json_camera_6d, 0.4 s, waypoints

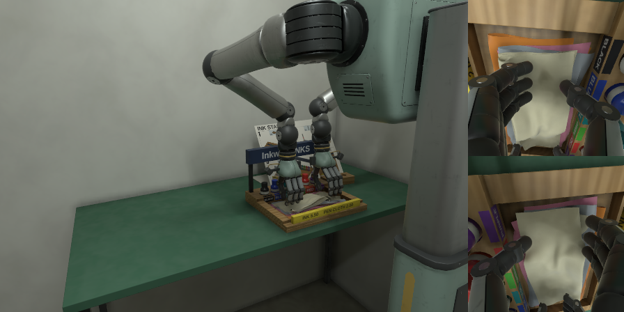R 353 126 1155, 9 99 12, 42 7 -91, 68, tips 0 -28 145, 23 58 147, 0 57 146, -23 58 147. L 197 153 1077, 5 97 22, -41 -18 90, 35, tips 0 27 145, 23 -25 147, 0 -26 147, -23 -26 146. Base. Camera 490, -3 -96 -26
{"right": {"position": [0.353, 0.126, 1.155], "rotation": [0.904, -0.135, 0.406, 0.418, 0.073, -0.905], "gripper": 0.068, "thumb": [0.000, -0.028, 0.145], "index": [0.023, 0.058, 0.147], "middle": [0.000, 0.057, 0.146], "ring": [-0.023, 0.058, 0.147]}, "left": {"position": [0.197, 0.153, 1.077], "rotation": [-0.911, 0.137, -0.389, -0.409, -0.177, 0.895], "gripper": 0.035, "thumb": [0.000, 0.027, 0.145], "index": [0.023, -0.025, 0.147], "middle": [0.000, -0.026, 0.147], "ring": [-0.023, -0.026, 0.146]}, "base": [0.000, 0.000, 0.000]}

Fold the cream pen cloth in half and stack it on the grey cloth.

{"right": {"position": [0.354, 0.131, 1.150], "rotation": [0.903, -0.142, 0.405, 0.422, 0.112, -0.900], "gripper": 0.052, "thumb": [0.000, -0.030, 0.145], "index": [0.023, 0.039, 0.147], "middle": [0.000, 0.038, 0.146], "ring": [-0.023, 0.039, 0.147]}, "left": {"position": [0.198, 0.160, 1.078], "rotation": [-0.911, 0.131, -0.391, -0.409, -0.169, 0.897], "gripper": 0.036, "thumb": [0.000, 0.028, 0.145], "index": [0.023, -0.026, 0.147], "middle": [0.000, -0.025, 0.147], "ring": [-0.023, -0.025, 0.146]}, "base": [0.000, 0.000, 0.000]}
